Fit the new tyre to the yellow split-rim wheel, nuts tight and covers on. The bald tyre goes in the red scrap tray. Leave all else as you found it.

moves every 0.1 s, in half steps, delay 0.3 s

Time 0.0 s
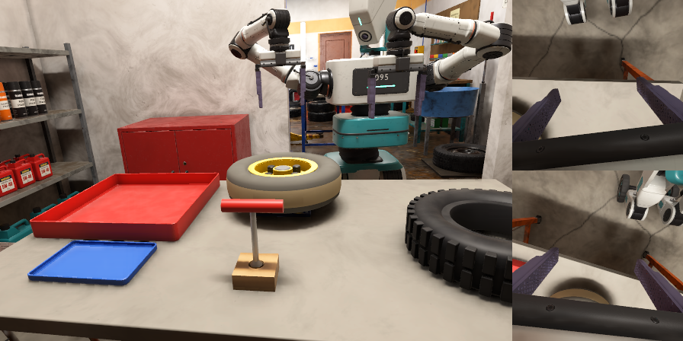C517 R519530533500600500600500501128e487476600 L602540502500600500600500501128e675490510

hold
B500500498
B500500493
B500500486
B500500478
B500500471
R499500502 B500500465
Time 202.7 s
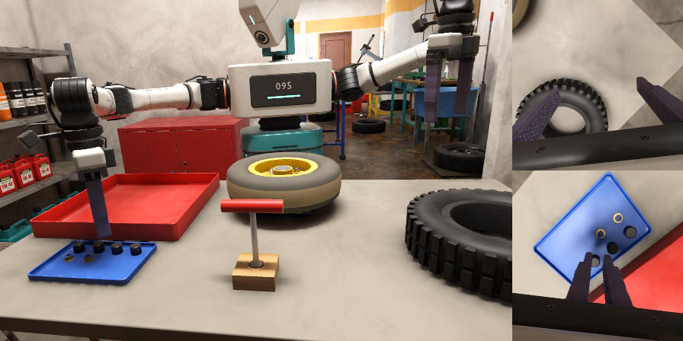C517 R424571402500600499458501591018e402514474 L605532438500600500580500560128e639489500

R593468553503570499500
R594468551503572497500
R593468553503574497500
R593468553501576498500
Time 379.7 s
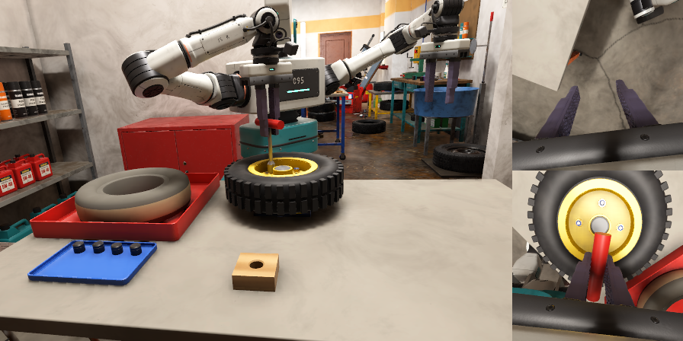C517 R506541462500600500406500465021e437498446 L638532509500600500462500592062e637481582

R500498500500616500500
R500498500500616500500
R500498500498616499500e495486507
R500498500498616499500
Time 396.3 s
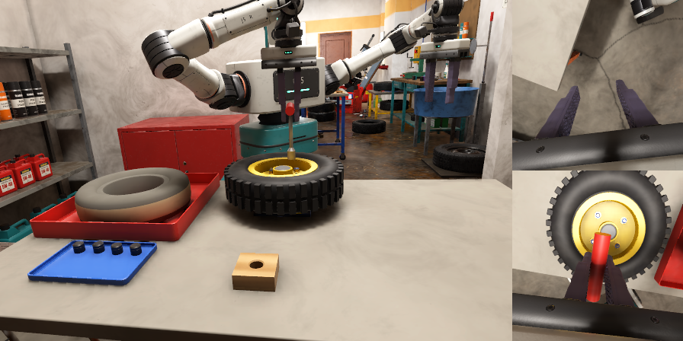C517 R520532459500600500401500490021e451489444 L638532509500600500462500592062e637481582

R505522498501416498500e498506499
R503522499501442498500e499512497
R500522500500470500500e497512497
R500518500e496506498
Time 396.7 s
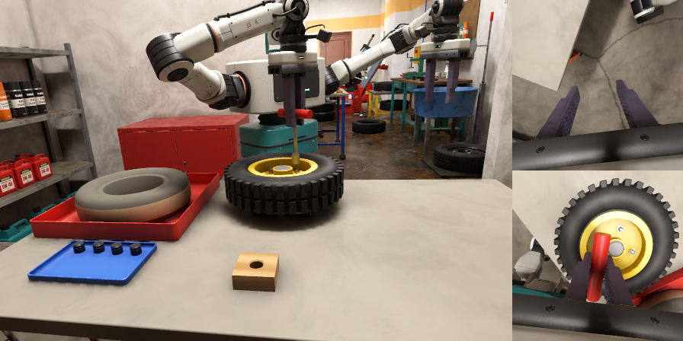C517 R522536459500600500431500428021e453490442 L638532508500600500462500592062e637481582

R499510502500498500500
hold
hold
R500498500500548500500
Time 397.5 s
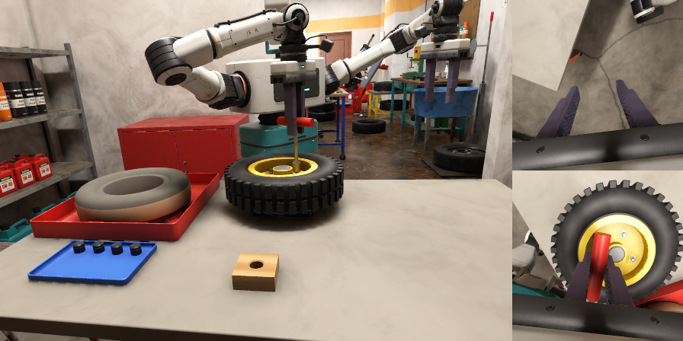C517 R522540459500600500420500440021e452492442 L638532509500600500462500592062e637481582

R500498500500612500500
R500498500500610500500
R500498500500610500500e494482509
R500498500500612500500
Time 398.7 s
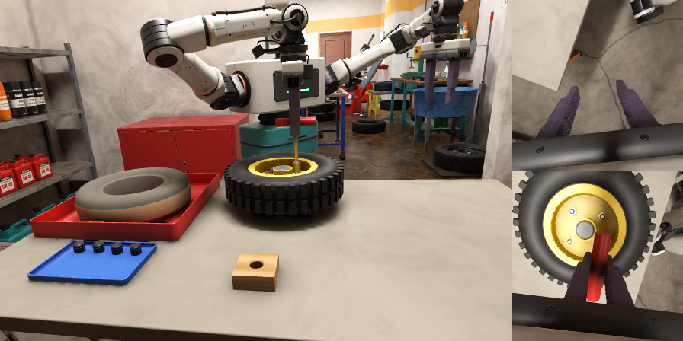C517 R522541459500600500535500594021e448481448 L638532508500600500462500592062e637481582

R500500500500612500500
R500498500500612500500
R500498500500610500500e500476515
R500498500500610500500
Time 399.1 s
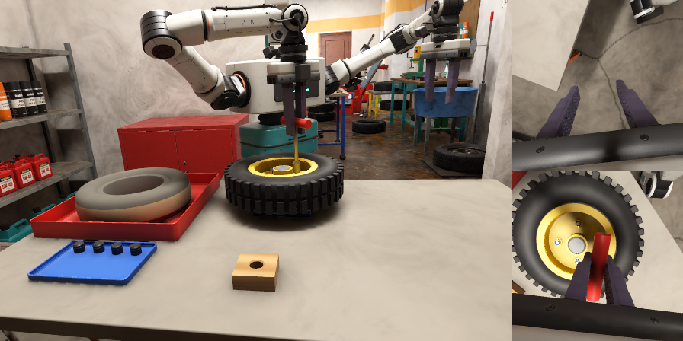C517 R522541459500600500594500534021e448477450 L638532509500600500462500592062e637481582

R500498500500612500500
R500498500500612500500e501474518
R500498500500602500500
R500492500500558500500
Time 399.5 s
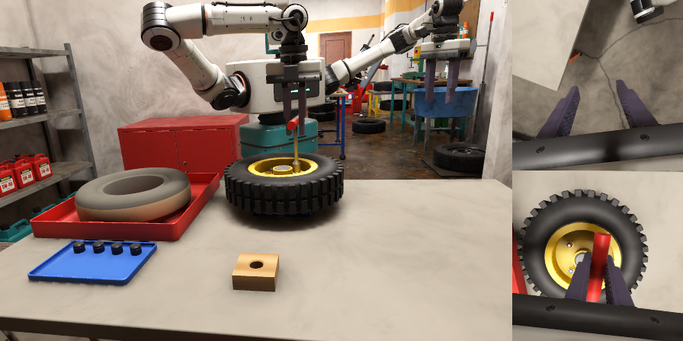C517 R522541459500600500592500460021e447473452 L638532509500600500462500592062e637481582

R500486500500504500500
R500488500500448500500
R500496500500406500500e503516488
R500500500500390500500
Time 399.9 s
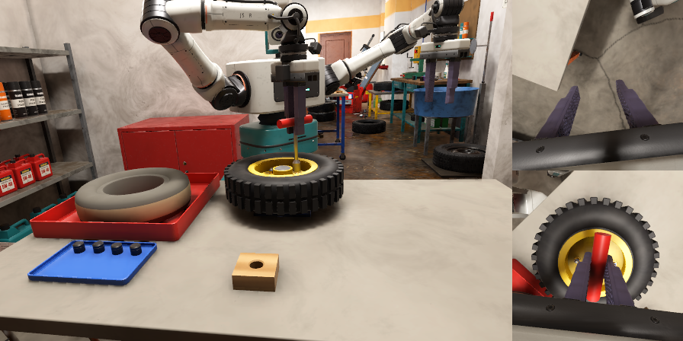C517 R522539459500600500558500418021e447469455 L638532509500600500462500592062e637481582

R499498502500386500500
R500498500500386500500e503520486
R500500500499386502500
R500500500499386502500
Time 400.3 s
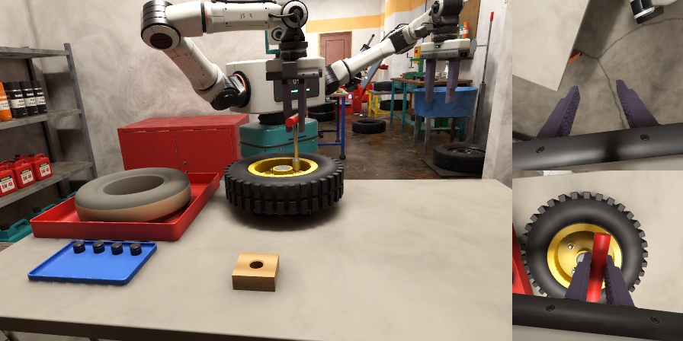C517 R522539459500600500599500484021e447474452 L638532509500600500462500592062e637481582

R498500499500386500500e500518489
R500500500500388500500
R500498500500386500500
R500498500500386500500e504518491
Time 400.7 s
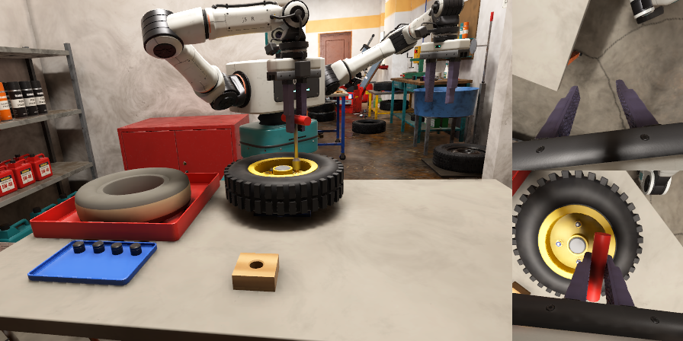C517 R522539459500600500575500566021e448478449 L638532509500600500462500592062e637481582

R500500500500386500500
R500500500500386500500e504516491
R500498500500386500500
R500498500500386500500e503514493
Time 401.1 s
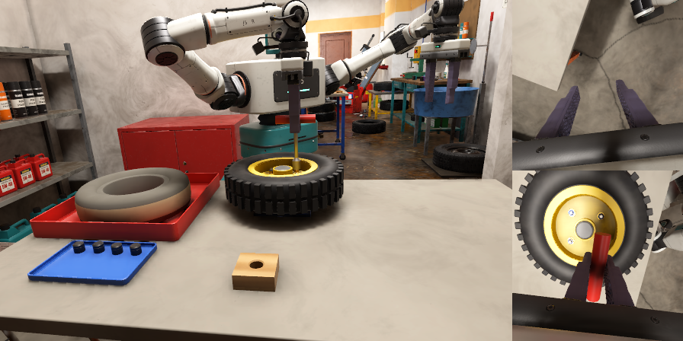C517 R522539459500600500497500600021e449483447 L638532509500600500462500592062e637481582

R500500500500386500500
R502500501500386500500
R500500500498386499500e505514493
R500498500498386499500
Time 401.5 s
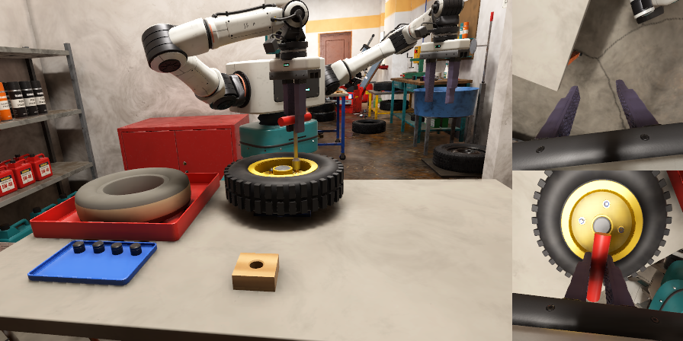C517 R522539459500600500428500570021e450485445 L638532509500600500462500592062e637481582

R500498500500386500500
R500500500502386501500e505514493
R502500501500386500500
R502498501500386500500
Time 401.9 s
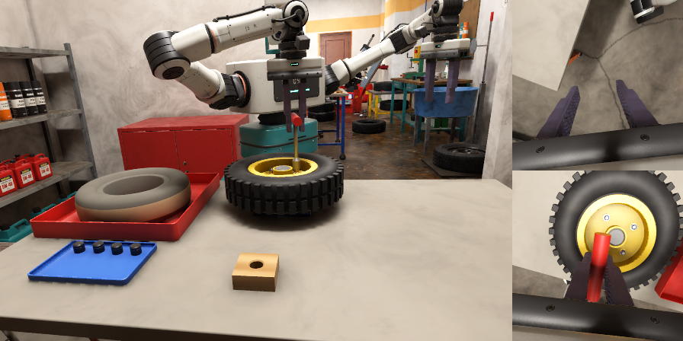C517 R522539459500600500402500478021e452490443 L638532509500600500462500592062e637481582

R500500500500394500500e504514495
R500506500500434500500
R500512500
R500508500
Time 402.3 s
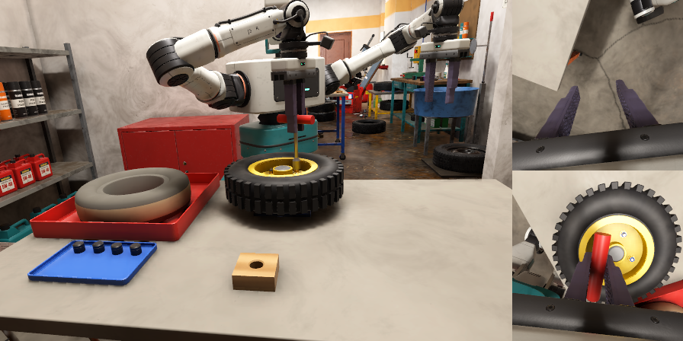C517 R523539459500600500453500412021e453494441 L638532509500600500462500592062e637481582

hold
R500500500500500500500
hold
R500500500500508500500
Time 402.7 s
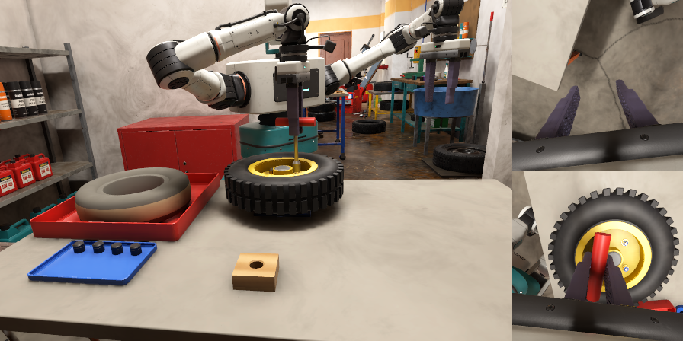C517 R523541459500600500461500408021e453495441 L638532509500600500462500592062e637481582

R500498500500548500500
R500498500500592500500e493484506
R500498500500612500500
R500498500500614500500
R500498500500614500500e493482508
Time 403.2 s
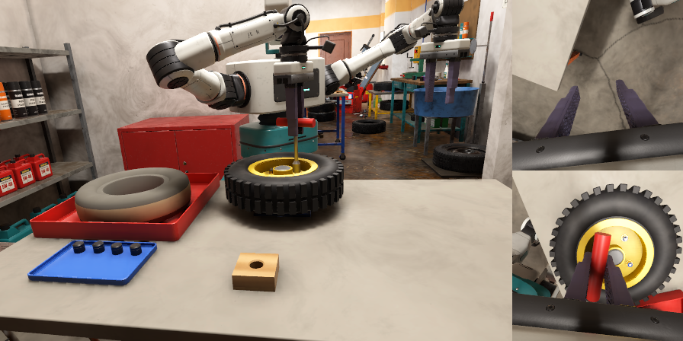C517 R522541459500600500431500428021e452493442 L638532508500600500462500592062e637481582

R500498500498616499500
R500498500498616499500
R500498500500614500500e493482508
R500498500500614500500
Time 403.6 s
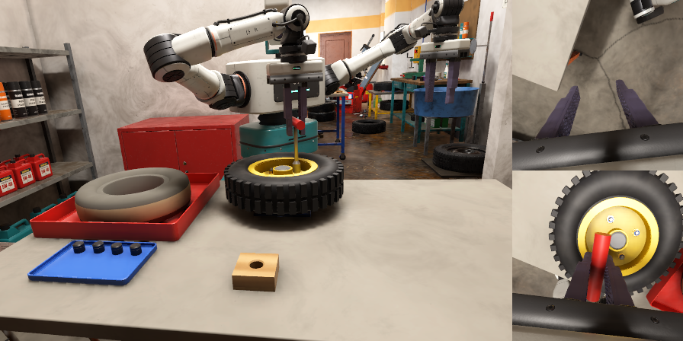C517 R522541459500600500400500508021e451490443 L638532509500600500462500592062e637481582

R500498500500616500500
R500498500500616500500e496482509
R500498500500614500500
R499498502500614500500
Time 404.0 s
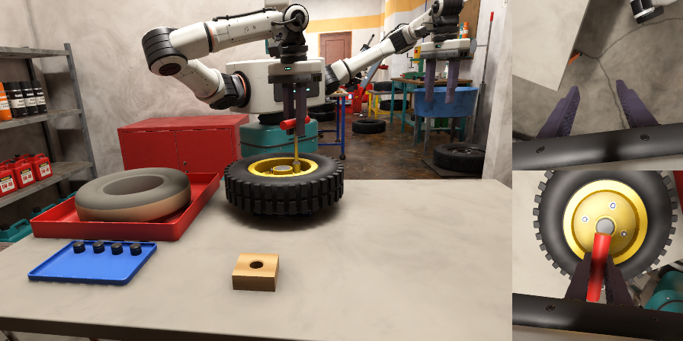C517 R522541459500600500435500576021e450487444 L638532509500600500462500592062e637481582

R499498502500616500500e495478511
R500498500500616500500
R500498500500614500500
R500498500500614500500e499480513
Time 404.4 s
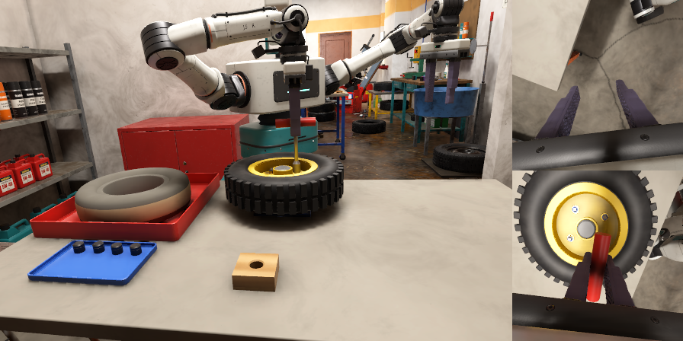C517 R522541459500600500529500596021e448482447 L638532508500600500462500592062e637481582

R500498500500616500500
R500498500500616500500e499478513
R502498501500614500500
R502498501500614500500e500476515
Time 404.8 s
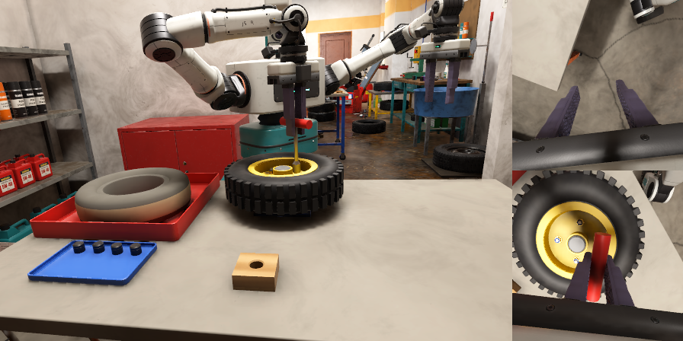C517 R522541459500600500587500548021e448479449 L638532509500600500462500592062e637481582

R500498500500616500500
R500498500500616500500
R500498500500606500500e500474517
R500492500500560500500
